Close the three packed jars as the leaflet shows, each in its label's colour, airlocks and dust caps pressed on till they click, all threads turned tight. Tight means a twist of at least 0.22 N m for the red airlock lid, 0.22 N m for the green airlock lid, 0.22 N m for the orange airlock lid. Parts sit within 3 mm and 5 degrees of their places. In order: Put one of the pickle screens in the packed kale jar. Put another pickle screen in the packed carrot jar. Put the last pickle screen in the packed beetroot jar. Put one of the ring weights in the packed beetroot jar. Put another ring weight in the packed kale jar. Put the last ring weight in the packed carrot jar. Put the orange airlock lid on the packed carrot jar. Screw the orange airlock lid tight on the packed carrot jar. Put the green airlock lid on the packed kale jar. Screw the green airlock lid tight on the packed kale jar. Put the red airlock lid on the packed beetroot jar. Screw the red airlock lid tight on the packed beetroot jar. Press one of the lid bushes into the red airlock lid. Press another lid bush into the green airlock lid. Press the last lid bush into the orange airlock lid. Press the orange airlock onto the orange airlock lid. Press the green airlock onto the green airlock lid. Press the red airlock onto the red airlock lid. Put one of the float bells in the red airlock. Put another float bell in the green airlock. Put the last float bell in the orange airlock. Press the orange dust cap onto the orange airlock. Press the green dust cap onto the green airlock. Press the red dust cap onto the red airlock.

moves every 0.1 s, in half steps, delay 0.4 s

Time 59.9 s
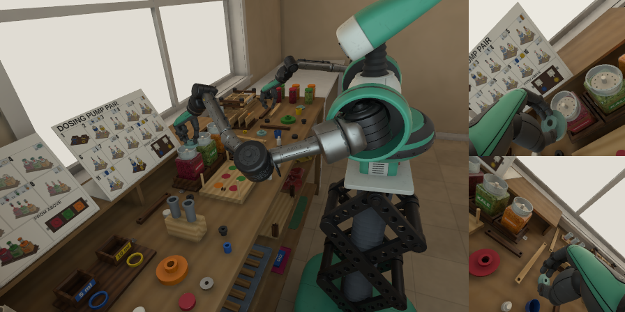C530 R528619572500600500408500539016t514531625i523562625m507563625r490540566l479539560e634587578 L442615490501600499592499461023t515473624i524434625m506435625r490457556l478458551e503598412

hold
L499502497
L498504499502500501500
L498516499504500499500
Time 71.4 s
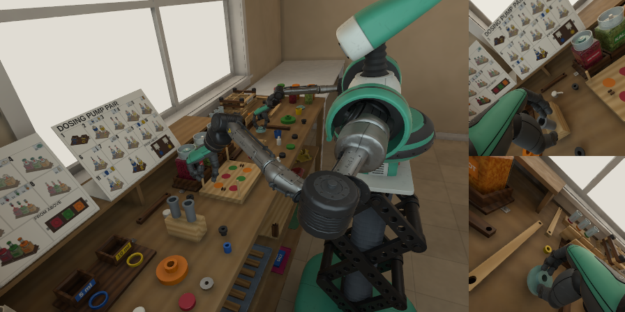C530 R518658604500600500408500540023t516529624i523568625m506567625r490543556l478542551e623604575 L465618425500600500592500460031t515476624i524430625m506430625r490460566l479461559e533586344

R458412455
R443432442
R436450431
R430466425
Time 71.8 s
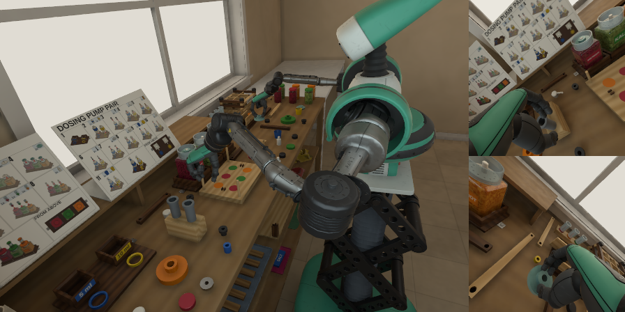C530 R516638602500600500408500540023t516529624i523568625m506567625r490543556l478542551e622600577 L465618425500600500592500460031t515476624i524430625m506430625r490460566l479461559e533586344

R427478422e420504482
R425486419
R425488419
R425488419
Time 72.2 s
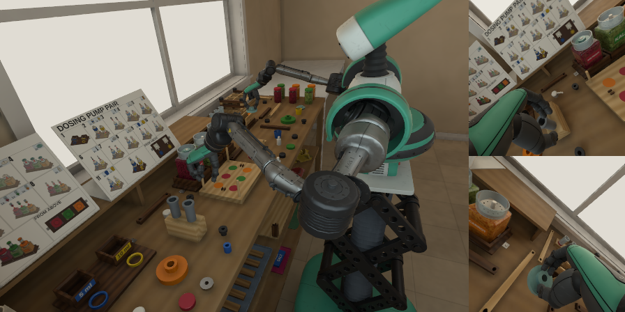C530 R505623590500600500408500540023t516529624i523568625m506567625r490543556l478542551e609601576 L465618425500600500592500460031t515476624i524430625m506430625r490460566l479461559e533586344

R425488419
R425488419
R425488421
R425488421
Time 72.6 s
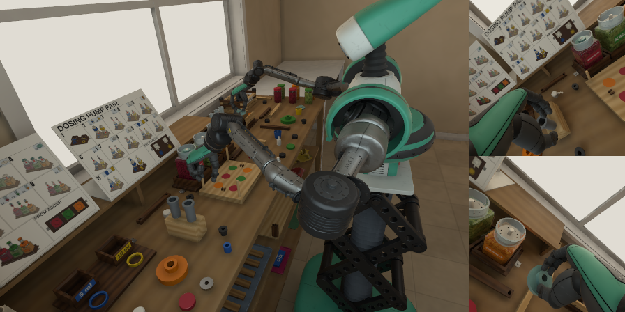C530 R490620573500600500408500540023t516529624i523568625m506567625r490543556l478542551e592602571 L465618425500600500592500460031t515476624i524430625m506430625r490460566l479461559e533586344

R427490420
R427488420
R427488422
R431488427e445460436
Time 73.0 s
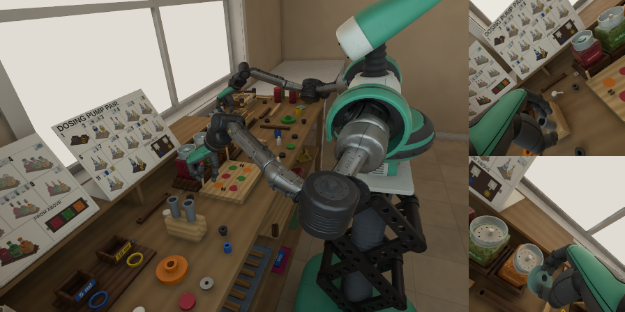C530 R474617557500600500408500540023t516529624i523568625m506567625r490543556l478542551e575601562 L465618425500600500592500460031t515476624i524430625m506430625r490460566l479461559e533586344

R441492435e453462438
R453492449
R466494462499498502500i500497500m500493498
R481496481
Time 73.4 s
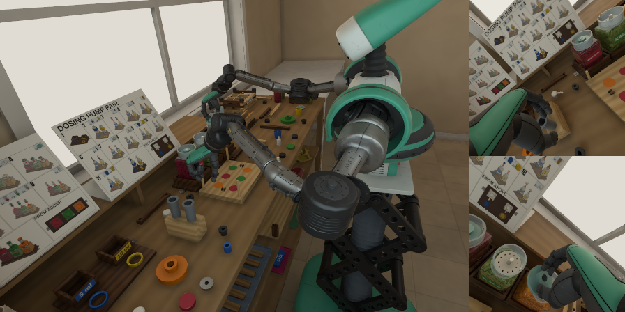C530 R459615540501600500408501540023t516529624i523568625m506567625r490543556l478542551e560596548 L465618425500600500592500460031t515476624i524430625m506430625r490460566l479461559e533586344

hold
hold
hold
R500498500
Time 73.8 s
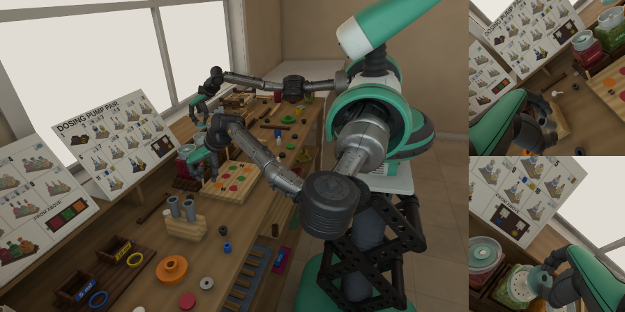C530 R449613528501600500408501539023t516529624i523568625m506567625r490543556l478542551e552589536 L465619424500600500592500460031t515476624i524430625m506430625r490460566l479461559e533586344

hold
R501506498
R503522499
R505534497501500503500
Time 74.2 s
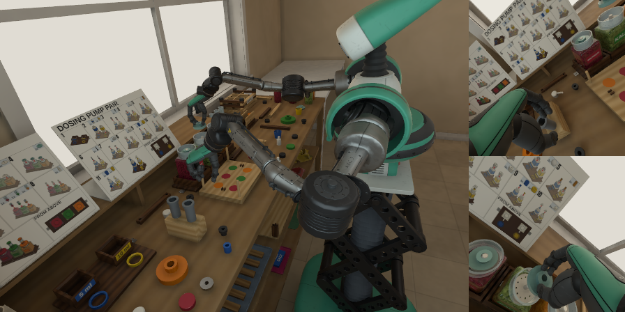C530 R448613528500600500408500539023t516529624i524568625m506567625r490543556l478542551e551588535 L465618425500600500592500460031t515476624i524430625m506430625r490460566l479461559e533586344

R505538497
R505534497500500500500
R503524499
R503516499
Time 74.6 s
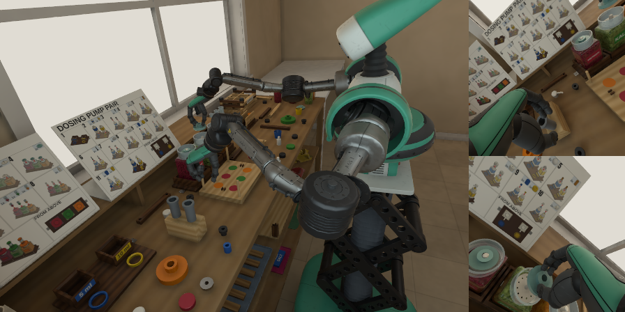C530 R448615527500600500408500539023t516529624i524568625m506567625r490543556l478542551e551590535 L465618425500600500592500460031t515476624i524430625m506430625r490460566l479461559e533586344

R503514499
R500514500
R498514499
R498514499
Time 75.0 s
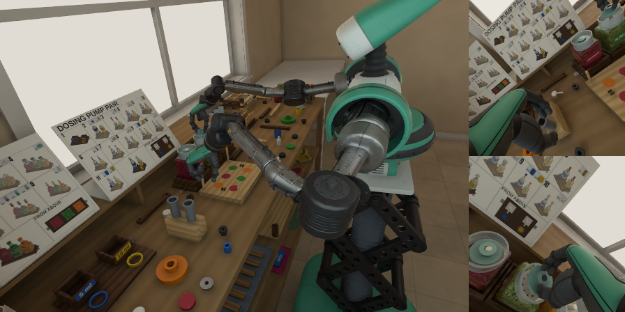C530 R448622527499600500408499539023t516529624i524568625m506567625r490543556l478542551e553594537 L465618425500600500592500460031t515476624i524430625m506430625r490460566l479461559e533586344

R501512498
R501508498
R500504500
hold
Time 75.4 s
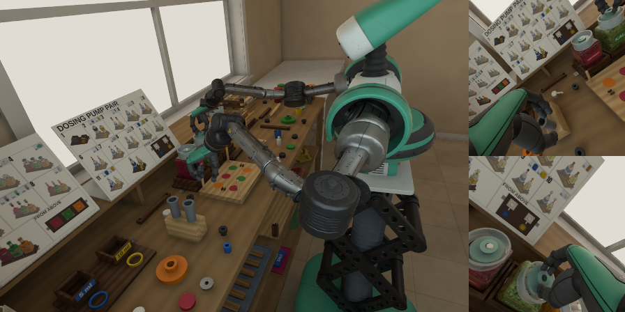C530 R448626527499600500408499539023t516529624i524568625m506567625r490543556l478542551e553596536 L465618425500600500592500460031t515476624i524430625m506430625r490460566l479461559e533586344

hold
hold
Rt500505499i500499500m500496499
Rt500501500i500499500m500499500
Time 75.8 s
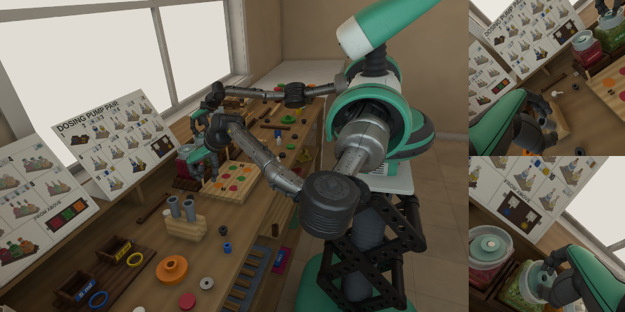C530 R448628527499600500408499539023t516529624i524568625m506567625r490543556l478542551e553597536 L465618425500600500592500460031t515476624i524430625m506430625r490460566l479461559e533586344

R500496500t500499500i500501500m500501500
Rt500498500i500502500m500502500
Ri500503500
Rt500498500i500502500m500502500r500500501l500500501
Rt500498500i500501500r500498504l501498503
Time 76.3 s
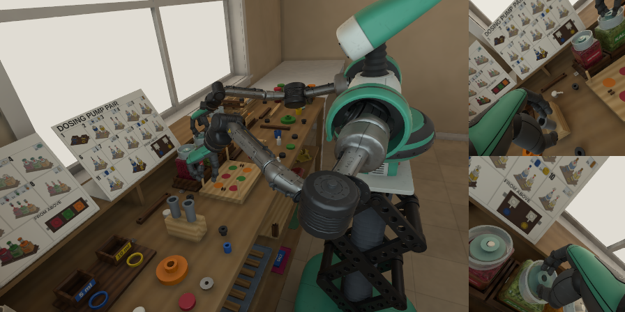C530 R448628527499600500408499539024t516528624i524568626m506567626r490543556l478542551e553597536 L465618425500600500592500460031t515476624i524430625m506430625r490460566l479461559e533586344

Rt500497501i500499500r500499503l500499503
Rr500498506l501498505
hold
R502498501t500497500i500502500m500502500r500500504l500500503
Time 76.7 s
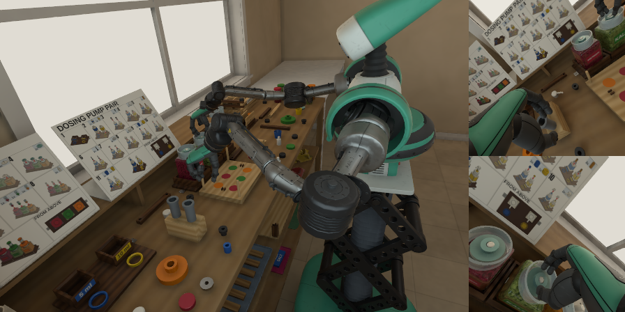C530 R448627527499600500408499539029t515526624i524571626m506570626r490543557l478542552e553596536 L465618425500600500592500460031t515476624i524430625m506430625r490460566l479461559e533586344

R505484504500502500500t500492500i500508500m500507500r500500502l500500502
R513468513500504500500t500490500i500511500m500510500r500500502
R533464536500508500500i500508500r500500502l501500501
R555472558500514500500r500500502l501500501
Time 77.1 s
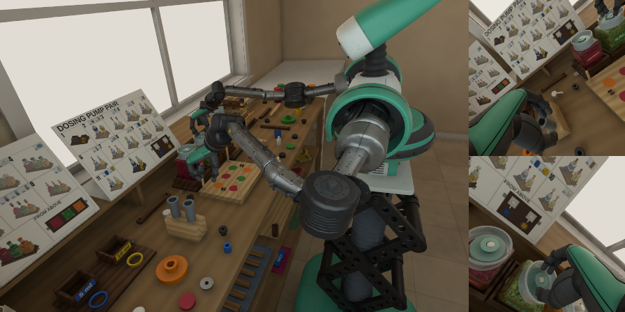C530 R448627527499600500408499539031t515524625i524570626m506570626r490540563l478539557e553596536 L465618425500600500592500460031t515476624i524430625m506430625r490460566l479461559e533586344

R570486575500520500500e549520568
R575494581500522500500e554518568
R576498583499526497500e556516562
R577500582499528497500e556516554
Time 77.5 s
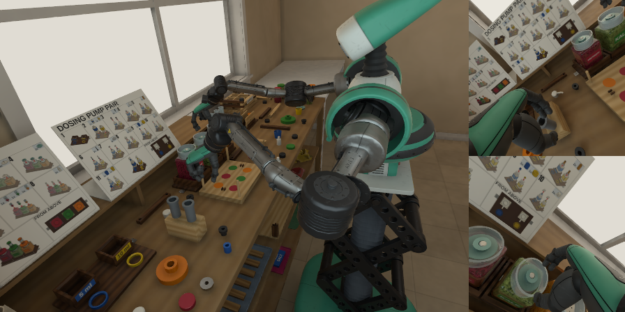C530 R453622532499600501410499543050t515514625i524580626m506580626r490541565l479539559e555596540 L465619424500600500592500460031t515476624i524430625m506430625r490460566l479461559e533586344

R579502582499530497500e559514551
R579502582501530498500
R579504582501530498500
R579504582499528497500
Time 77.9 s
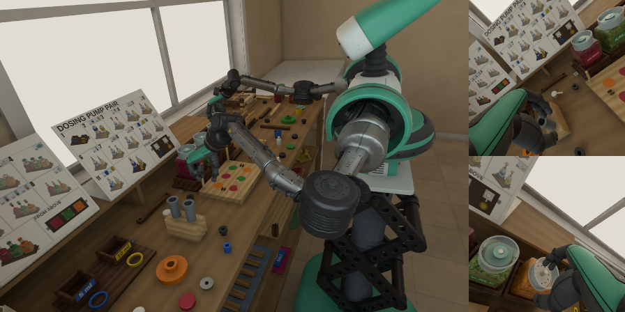C530 R468620548499600500418499558052t515514625i524580626m506581626r490541566l479539559e566600554 L465619425500600500592500460031t515476624i524430625m506430625r490460566l479461559e533586344

R578502584499528497500
R576502583501526498500
R577502582500524500500
R575502579500520500500e568490530
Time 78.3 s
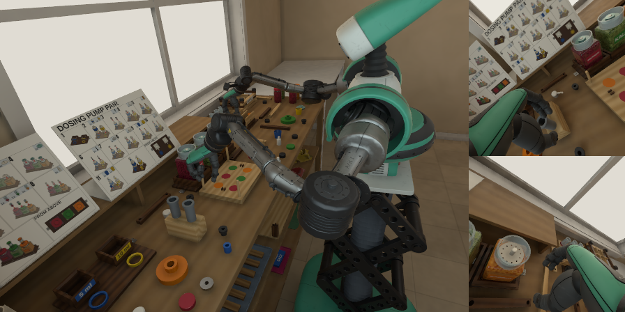C530 R484621565499600501432499574052t515514625i524580626m506581626r490541566l479539559e578603563 L465618425500600500592500460031t515476624i524430625m506430625r490460566l479461559e533586344

R570500575501514498500
R563500566501508498500
R550502552
R538500539
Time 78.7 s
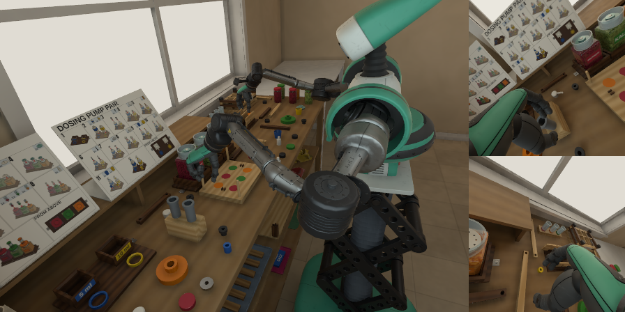C530 R500622583499600500447499585052t515514625i524580626m506581626r490541566l479539559e592604570 L465618425500600500592500460031t515476624i524430625m506430625r490460566l479461559e533586344

R520498523
hold
R500500500
hold
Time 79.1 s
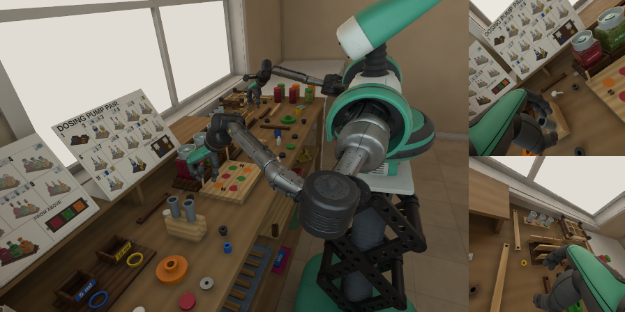C530 R512622595500600500451500587052t515514625i524580626m506581626r490541566l479539559e605601575 L465618425500600500592500460031t515476624i524430625m506430625r490460566l479461559e533586344

B500499500
B501492500
B501479499
B502465499
B503457498
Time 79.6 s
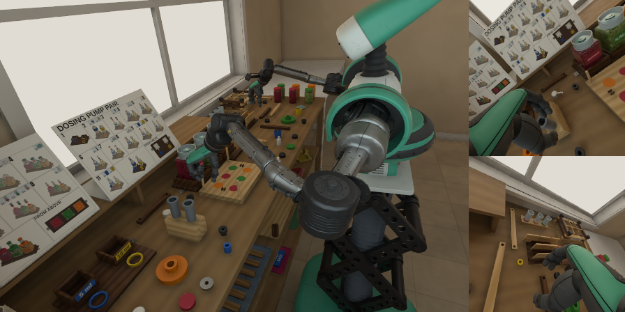C530 R513622597500600500451500587052t515514625i524580626m506581626r490541566l479539559e607601576 L465619425500600500592500460031t515476624i524430625m506430625r490460566l479461559e533586344

B503455498
B503459499
B502470500
B501485499
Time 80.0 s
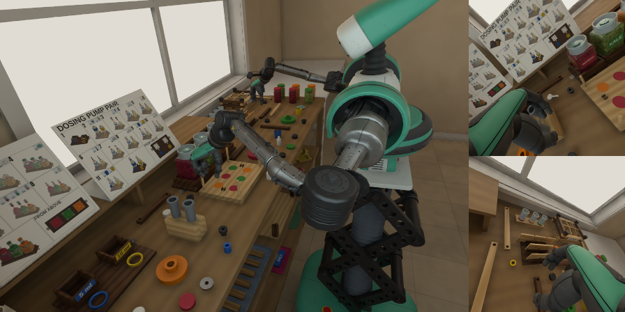C530 R517621606500600501451499587052t515514625i524580626m506581626r490541566l479539559e610601583 L468619433501600501592500460031t515476624i524430625m506430625r490460566l479461559e536586352

hold
hold
hold
hold
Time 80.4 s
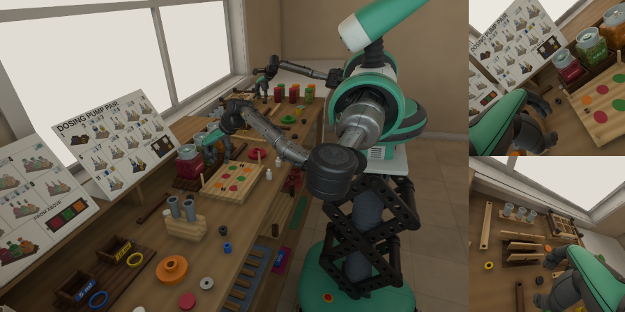C530 R523623623500600500452500587052t515514625i524580626m506581626r490541566l479539559e616601599 L474618450500600499592500460031t515476624i524430625m506430625r490460566l479461559e541586368

hold
hold
hold
hold
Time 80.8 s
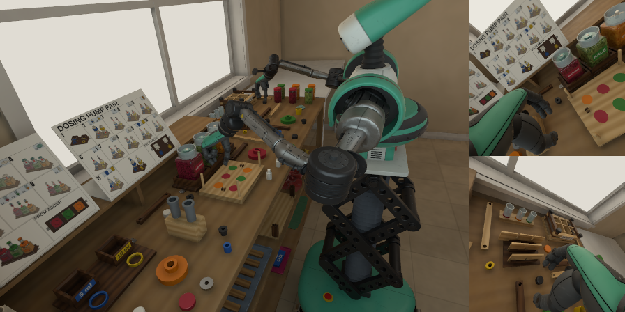C530 R523622621500600501452499588052t515514625i524580626m506581626r490541566l479539559e617601599 L473619449500600500591500460031t515476624i524430625m506430625r490460566l479461559e541586369

hold
hold
R519502521500502500500
R536502539500506500500
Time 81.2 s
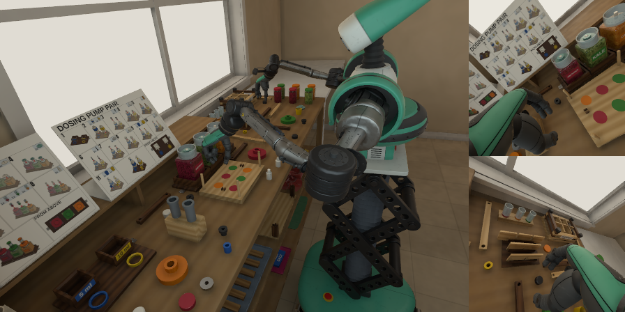C530 R523622622500600500452500588052t515514625i524580626m506581626r490541566l479539559e617601600 L473618450500600500591500460031t515476624i524430625m506430625r490460566l479461559e541586369

R555502558500510500500
R568502570500514500500
R576504577500518500500
R575504579500520500500
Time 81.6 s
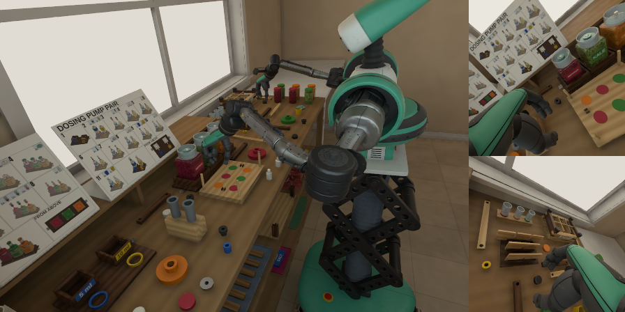C530 R525622625500600501453500588052t515514625i524580626m506581626r490541566l479539559e618600600 L473619450500600500591500460031t515476624i524430625m506430625r490460566l479461559e541586369

R575504581500522500500
R577504582500524500500
R577504580500526500500
R575504579500526500500
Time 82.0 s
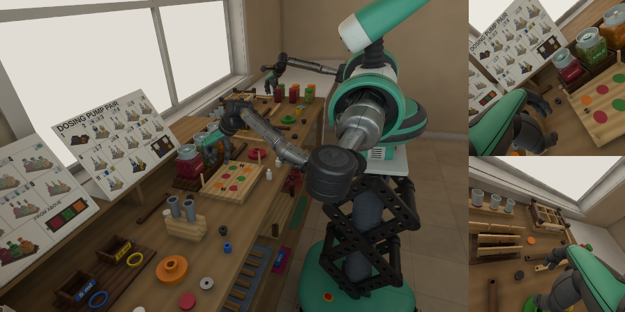C530 R539623639500600500463500593052t515514625i524580626m506581626r490541566l479539559e629597601 L473618449500600500591500460031t515476624i524430625m506430625r490460566l479461559e541586369

R575504581500526500500
R575504581502526501500
R577506580502524501500
R575512579500524500500
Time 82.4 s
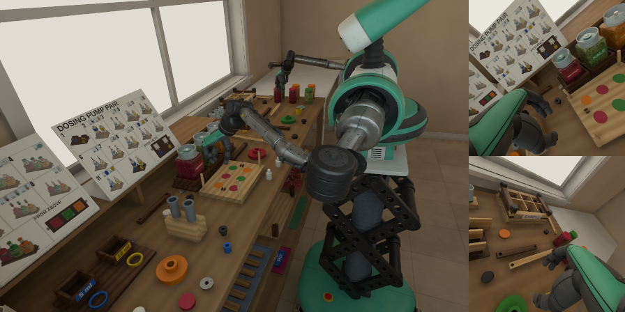C530 R555624656500600500479500598052t515514625i524580626m506581626r490541566l479539559e639591602 L473618449500600500591500460031t515476624i524430625m506430625r490460566l479461559e541586369

R573522578501522498500
R567538572501520498500
R559560563503518499500e491508501
R549578551502516501500e487518500
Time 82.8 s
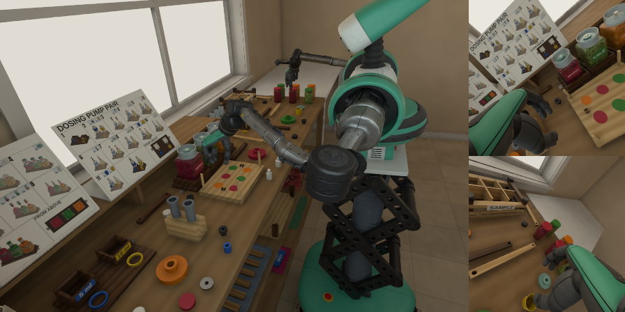C530 R570626673499600500497500600052t515514625i524580626m506581626r490541566l479539559e643587601 L473618449500600500591500460031t515476624i524430625m506430625r490460566l479461559e541586369

R533584536502510501500e486526498
R519584521
R508570509503502499500
R501554503
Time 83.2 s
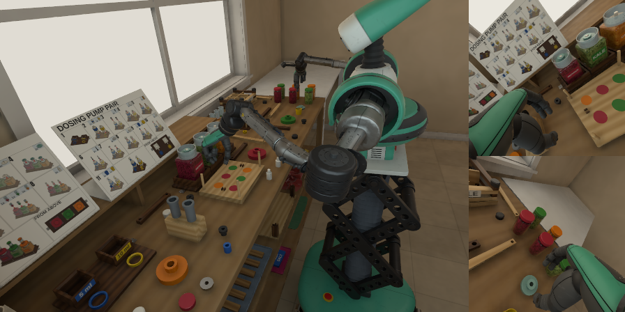C530 R584636688500600499511501599052t515514625i524580626m506581626r490541566l479539559e641589601 L473618449500600500591500460031t515476624i524430625m506430625r490460566l479461559e541586369

R500530500
R501512498500500500500
R500500500
hold
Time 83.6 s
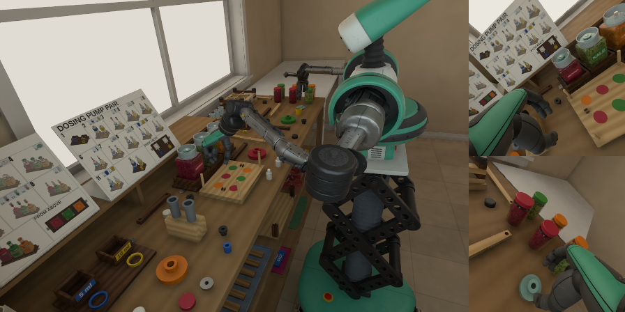C530 R588652692500600500515500599052t515514625i524580626m506581626r490541566l479539559e638594601 L473618450500600500591500460031t515476624i524430625m506430625r490460566l479461559e541586369

hold
R505514497t500504500i500497500m500497500
R509530497t500506500i500495500m500494500
R509540497t500506500i500495500
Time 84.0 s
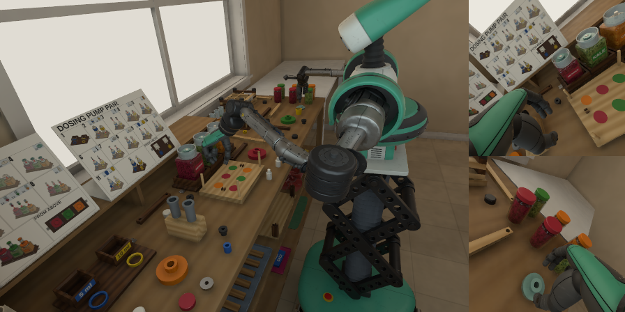C530 R588654692500600500515500599052t515514625i524580626m506581626r490541566l479539559e638596601 L473618449500600500591500460031t515476624i524430625m506430625r490460566l479461559e541586369

R507542498t500505500i500494500m500494500
R503536499t500505500i500494500m500494500
R500528500t500505500i500494500m500494500
R500514500t500505500i500494500m500494500
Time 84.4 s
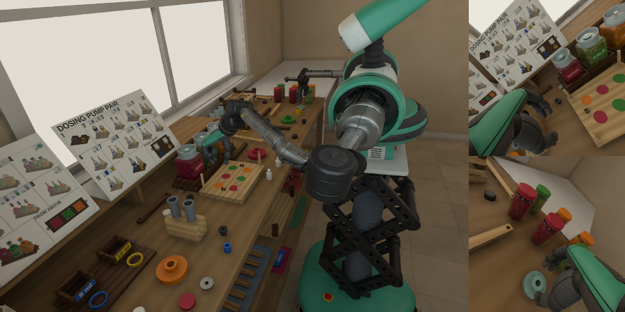C530 R589658692500600500515500599044t515518625i524577626m506577626r490541566l479539559e638597600 L473618449500600500591500460031t515476624i524430625m506430625r490460566l479461559e541586369

Rt500505500i500494500m500494500
Rt500506500i500494500m500494500
Rt500506499i500494499m500499499
Rt500503499i500498499m500498499
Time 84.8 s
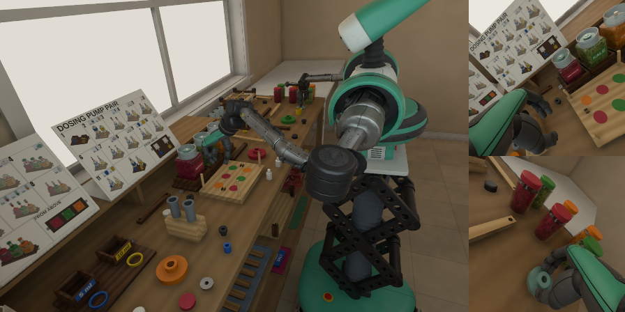C530 R589665691500600500515500599032t515523625i524570626m506569626r490541566l479539559e637599600 L473618449500600500591500460031t515476624i524430625m506430625r490460566l479461559e541586369

Rt500507498i499497499m500496498r500500499
Rt501511497i499495499m500493498r500500497l500500498
Rt501513497i499493499m500493498
R500498500i499493498r500500497l501500497
R500480500r500500497
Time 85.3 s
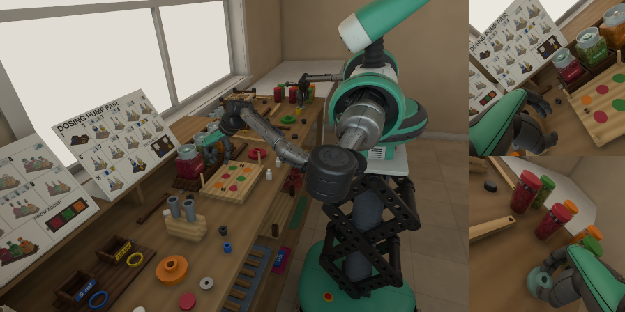C530 R589665691500600500515500599025t515526625i524565625m506566626r490541566l479539559e637600600 L473618449500600500591500460031t515476624i524430625m506430625r490460566l479461559e541586369

R500456500500498500500l501501498
R500424500500494500500r500500497l500500498
R499404497500492500500
R494392492500490500500r500500497l500500498
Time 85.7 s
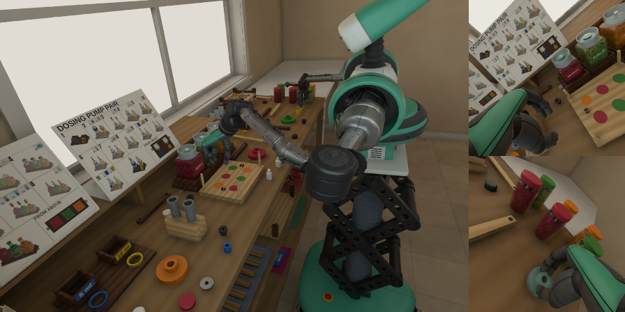C530 R589665691500600500515500599022t515527624i524564626m506565626r490540563l479539557e637600600 L473618449500600500591500460031t515476624i524430625m506430625r490460566l479461559e541586369

R486390485500488500500
R472396470500486500500r500501497l500501498
R459406457498486499500
R445428442498486499500
